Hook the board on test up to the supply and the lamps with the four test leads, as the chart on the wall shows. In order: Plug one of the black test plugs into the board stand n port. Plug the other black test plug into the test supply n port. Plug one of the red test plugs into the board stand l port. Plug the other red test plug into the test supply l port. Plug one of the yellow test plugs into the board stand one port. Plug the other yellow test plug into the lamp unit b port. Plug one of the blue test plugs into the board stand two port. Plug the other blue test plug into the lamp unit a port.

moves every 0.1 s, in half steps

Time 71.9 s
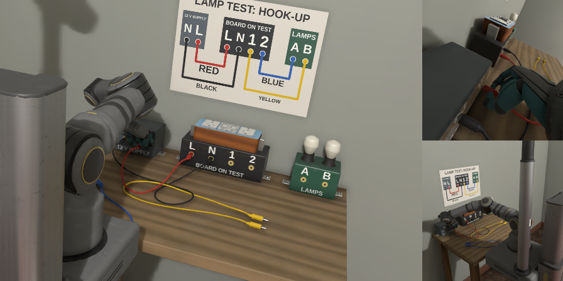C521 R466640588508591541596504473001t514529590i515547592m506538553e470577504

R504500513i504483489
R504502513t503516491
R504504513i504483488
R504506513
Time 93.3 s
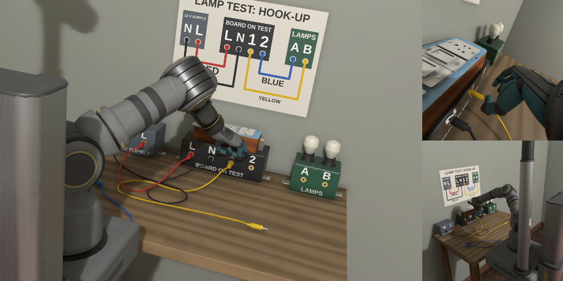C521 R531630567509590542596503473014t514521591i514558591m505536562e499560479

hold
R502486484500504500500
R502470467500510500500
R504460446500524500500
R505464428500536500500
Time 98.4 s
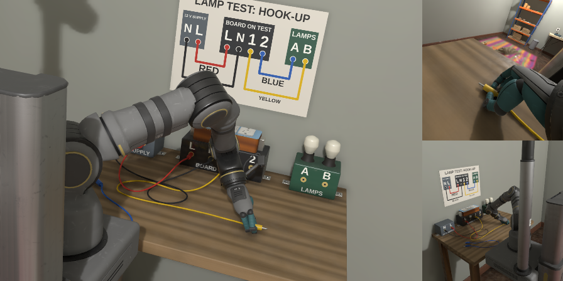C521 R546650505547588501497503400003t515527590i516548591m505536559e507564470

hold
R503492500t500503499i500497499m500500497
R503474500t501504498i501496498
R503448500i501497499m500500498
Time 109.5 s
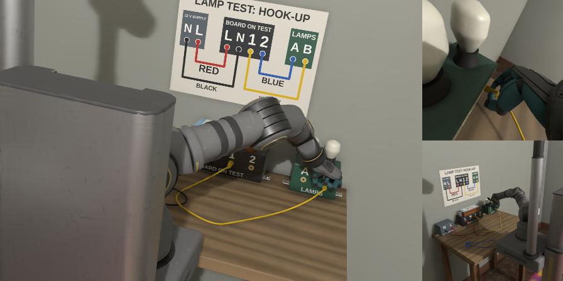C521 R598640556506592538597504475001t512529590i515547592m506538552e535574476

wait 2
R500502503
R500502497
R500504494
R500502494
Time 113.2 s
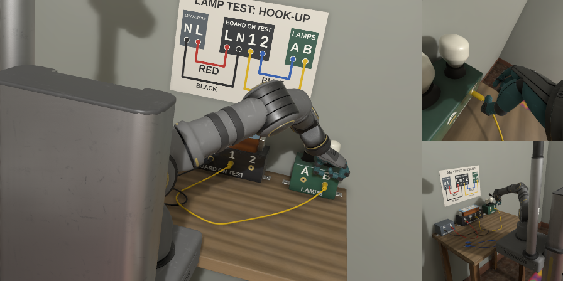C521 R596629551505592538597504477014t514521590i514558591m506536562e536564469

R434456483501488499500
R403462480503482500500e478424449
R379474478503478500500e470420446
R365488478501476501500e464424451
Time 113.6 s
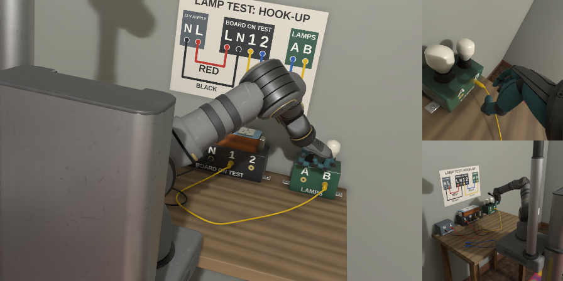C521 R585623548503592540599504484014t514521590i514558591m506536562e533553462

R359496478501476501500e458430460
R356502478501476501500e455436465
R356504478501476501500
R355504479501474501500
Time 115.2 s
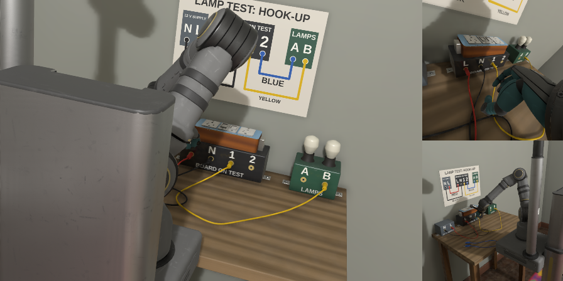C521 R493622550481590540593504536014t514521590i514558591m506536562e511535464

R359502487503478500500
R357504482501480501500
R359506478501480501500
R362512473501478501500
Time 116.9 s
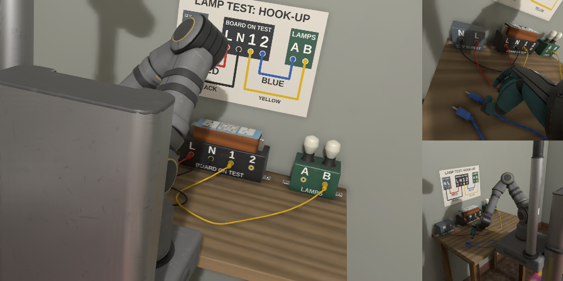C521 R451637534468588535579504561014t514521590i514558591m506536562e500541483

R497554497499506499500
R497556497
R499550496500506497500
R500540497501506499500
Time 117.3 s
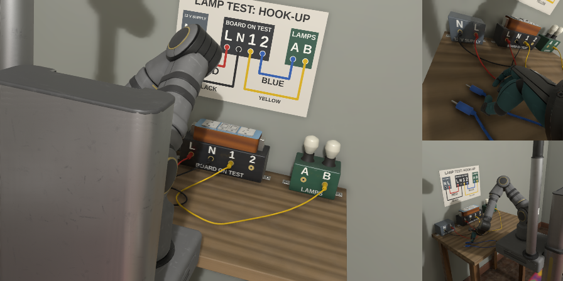C521 R451645533470588536581504559014t514521590i514558591m506536562e497547489

R501528499
R500518500
R500512503
R496508507e503510506
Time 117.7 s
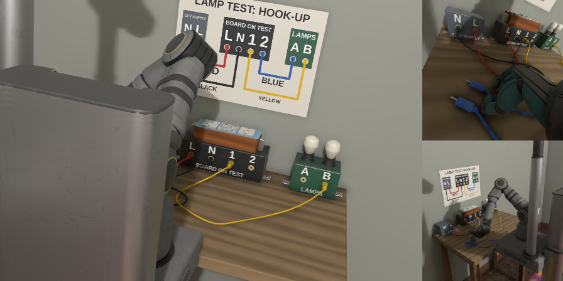C521 R451649533471588537582503557014t514521590i514558591m506536562e496550492

R491506517
R483504525
R481502529
R481504527
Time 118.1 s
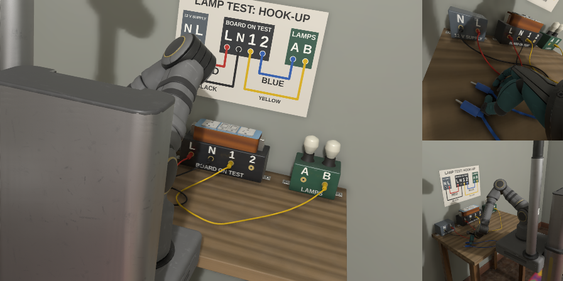C521 R449649536471588537582503557014t514521590i514558591m506536562e495553494

R488502520i500500501
hold
hold
hold
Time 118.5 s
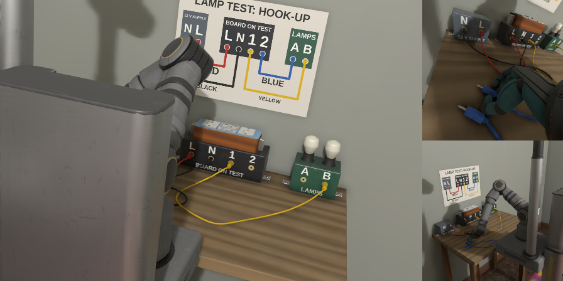C521 R447649539471588537582503557014t514521590i514557591m506536562e494553495

R500504500
hold
Rt500503500i500497500
Rt501505500i501495500
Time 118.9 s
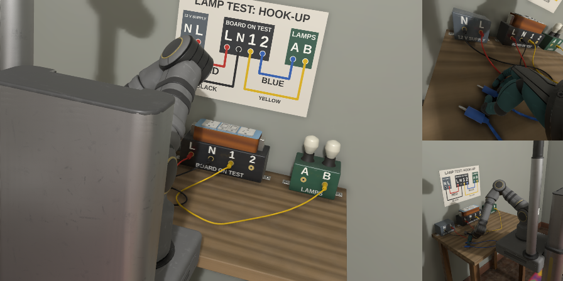C521 R447649539471588537582503557014t514521590i514557591m506536562e494553495

R500506500
Ri501495500
Rt500502500i500496500
Ri500496500
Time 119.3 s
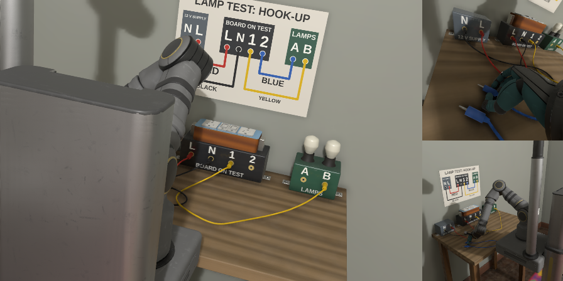C521 R447649539471588537582503557006t515526590i515551591m506536562e494554495

Rt500502500i500496501
Rt500503500i500496501
Rt500499500i500501500
Rt500501499i500498499m500500499
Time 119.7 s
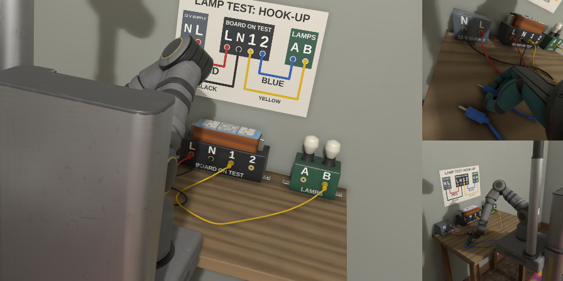C521 R447649539471588537582503557004t515527591i515549592m506536562e494553495

Rt500504497i501496497m500500497
Rt500506497i501494497
Rm500500497
Rt501504499i501496499m500500497
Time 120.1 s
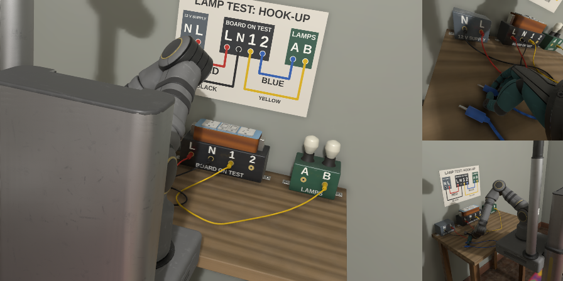C521 R447650539471588537582503557002t514528589i516548590m506536559e494554495

Rt500502500i500498500
R501498501t500503500i500497500m500500497
R504478504500502500500t501506498i501495498
R511452509499504501500t501509496i501492496m500500498
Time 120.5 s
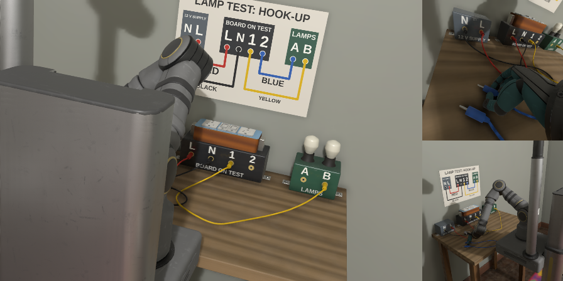C521 R447649539471588537582503557003t514527590i515548591m506536556e494553494

R528424517500512500500t501505498i501495498m500500498
R551410523500522500500
R576416527500528500500m500501498e535442435
R599432527500532500500e541452436
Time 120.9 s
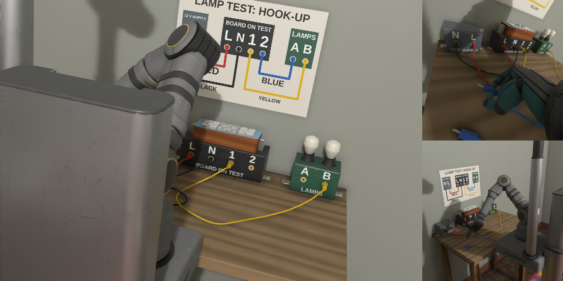C521 R453636542474588539587503550002t515528590i516548592m506537554e498544486

R618456524500532500500e542464443
R628478523500532500500e540474450
R634492520500530500500e537482458
R636500519500530500500e536488462
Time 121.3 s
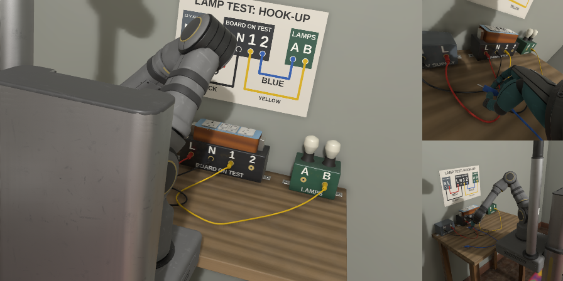C521 R471631546481588543594503535003t515528590i516548592m506537553e504540478

R637502515500530500500e533492465
R637502512500530500500e532494467
R637502506500532500500e530496468
R637502503500532500500
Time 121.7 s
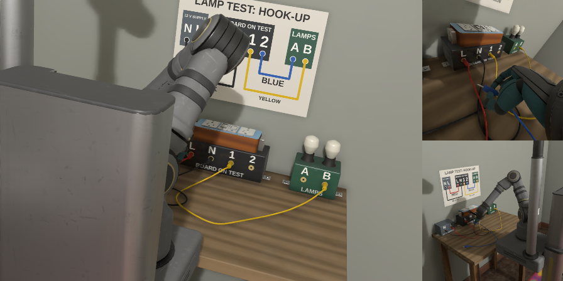C521 R493631548488588545598504519003t515528590i516548592m506537553e510539473

R637504503500532500500
R637504509500530500500
R636504513500530500500
R637504518500532500500e534520495
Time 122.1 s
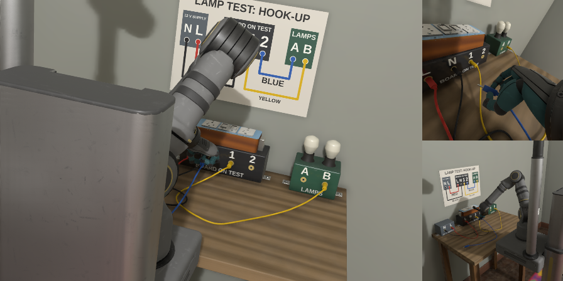C521 R514631549495589546600504503003t515528590i516548592m506537553e514539470

R636512519501532499500e540530503
R630522522501532499500
R618534527501530499500
R600540534500528500500t501505498i501494496
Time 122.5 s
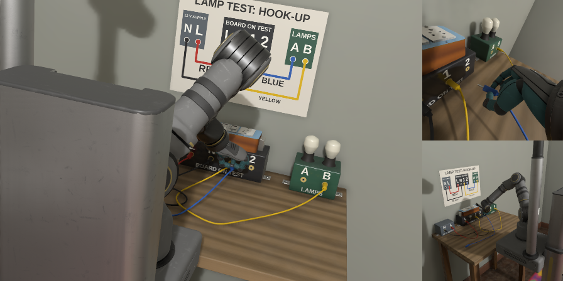C521 R534633552503588547599504486003t515528590i516548592m506537553e520545471

R572540539500522500500t501507497i501493495
R548534537500516500500t501508497i502492495
R525524529t501509496i502491495
Rt501510495i502490494
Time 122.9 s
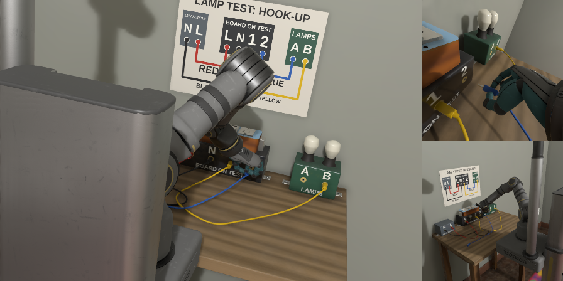C521 R544638558508589546597504475002t515528590i517547591m506537553e523553477

Rt501509496i500491495
Rt501505498i500495497
Rt501504498i501496498
hold
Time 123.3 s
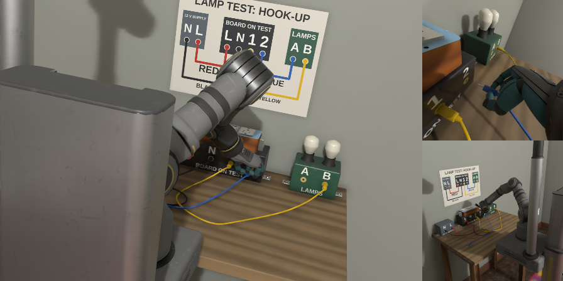C521 R544639559508588546597504475003t515527590i516547591m506537553e523554478

hold
hold
hold
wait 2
R503508511497502500500
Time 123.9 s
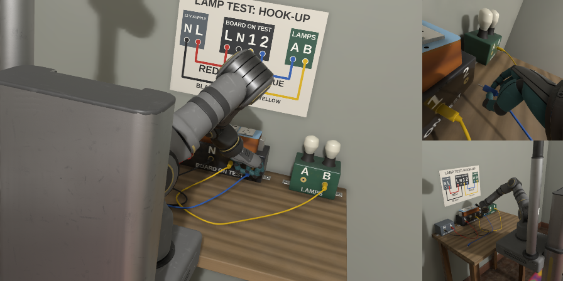C521 R544639559508588546597504475003t515527590i516547591m506537553e523553478

R505512523494504500500
R508514528493504501500
R508510528491504503500
R507506521
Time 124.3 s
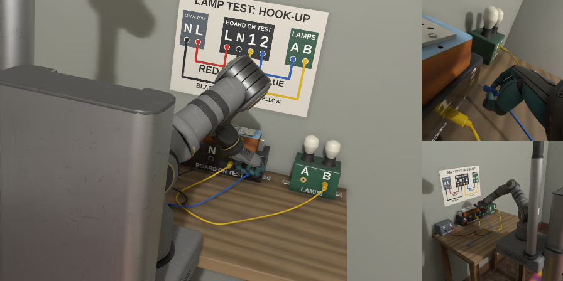C521 R545640563509590542596503473003t515527590i516547591m506537553e523557481

R507502518
R504502516
R504502513
R503502509
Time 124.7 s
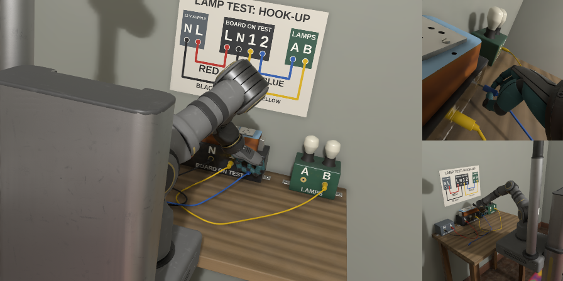C521 R546641565508591541596504472003t515527590i516547591m506537553e522559483

R503502506
hold
hold
R501502501
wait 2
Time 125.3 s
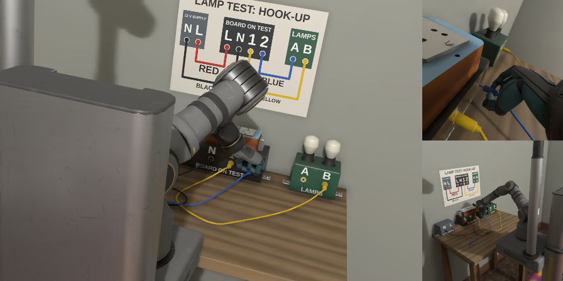C521 R546640566509591542596504472003t515527590i516547591m506537553e522560484

R501504501t501506498i501495498
R501504504499500499500t501507497i501494497
hold
R501504504t501508497i501493497
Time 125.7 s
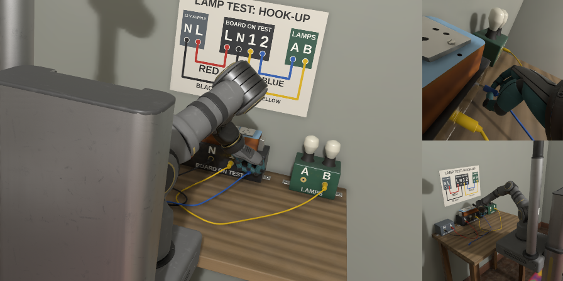C521 R546641566509591541596503472003t515527590i516547591m506537553e522560484

R501502504t502510496i502491495
R503502506t502512495i502490494
R501502507t502513494i502488493
R501502510t502514493i501486491
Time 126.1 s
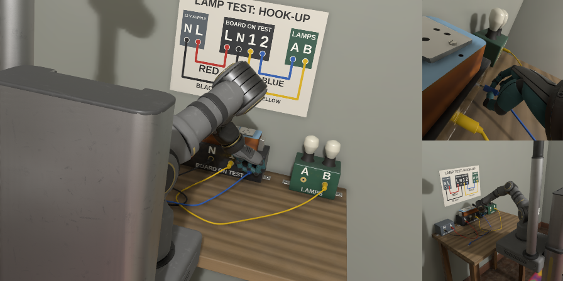C521 R546641566509591541596503472002t515528590i517547591m506537553e522560484

R501502513t503515492i502485490
R503500514t503516492
R503500514
R503498514
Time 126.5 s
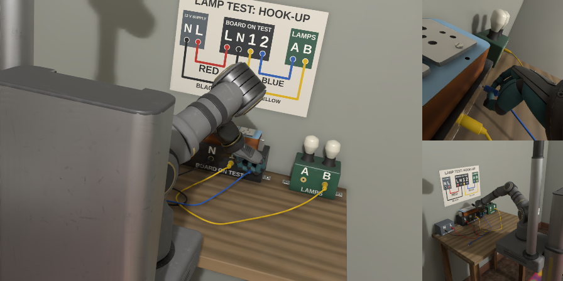C521 R546640568509591541596503472001t514529590i516547591m506537553e521561485

R501500516
R501502516
R500504517
R501506518
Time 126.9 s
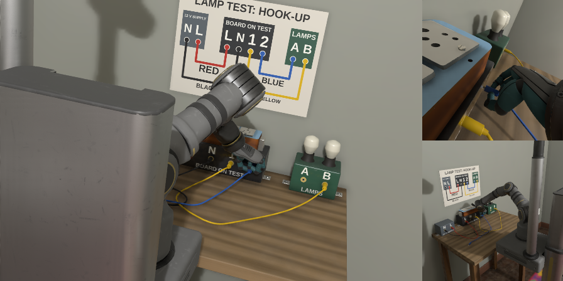C521 R547640568509591541596503472001t513529589i516547591m506537553e521562486

hold
R501508516
hold
R500504511
R500502511
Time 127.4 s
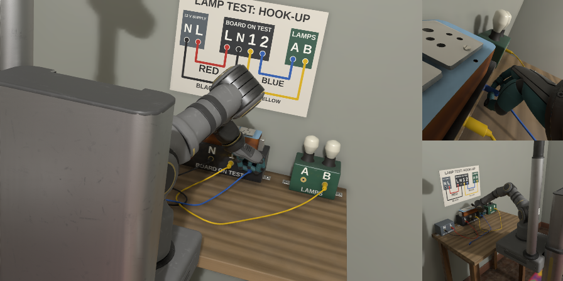C521 R547641569509591541596503472001t513529589i516547591m506537553e521563487

hold
R501502513
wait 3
R501502504
R501502496
R502502493
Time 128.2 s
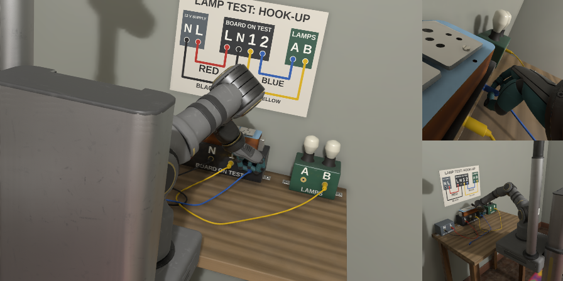C521 R547641569509591541596503472001t514529590i516547591m506537553e521562486

R502502493
hold
Rt504514493i503486491
Rt503510496i502490495m500501499
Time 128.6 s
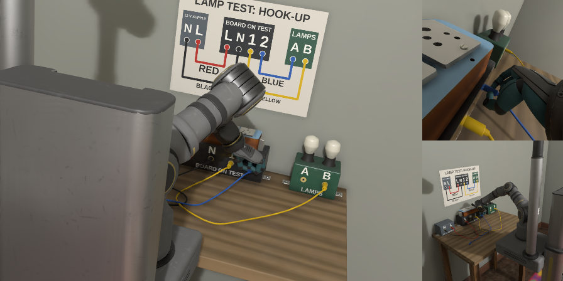C521 R547641569509591541596503472002t515529590i516547591m506537553e521562486

Rt502507497i501493496
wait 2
Rt501504498i501496498
R501504501t500501500i500500501
Rt500499500i500501500
Rt500499500i500502500
Rt500498500i499502500
R501500499t500497500i499503499
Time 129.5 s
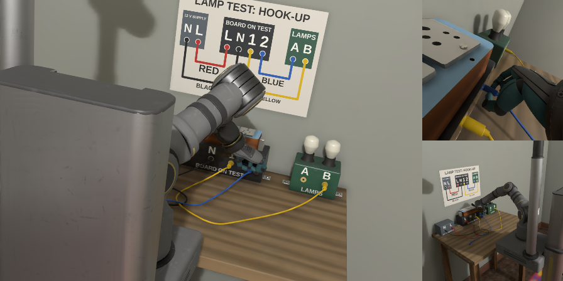C521 R547641569509591541596503472007t515525591i515550591m506538552e521562486

R501494496t499493500i499509500m500499504
R500484492i499508500m500498506
R497470486t499498500m500500506
R496456479m500500505
